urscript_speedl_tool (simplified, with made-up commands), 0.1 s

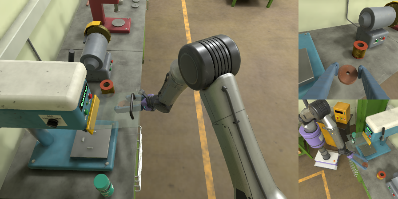R -146 1042 708, -56 70 44, 61 -1 79, 78. Camera 1179, 1 81 58, 100 -1 0

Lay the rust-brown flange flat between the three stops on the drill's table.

speedl(in_tool([-0.094, -0.162, -0.110, 0.00, 0.00, 0.00]), a=5)
rq_move(162)
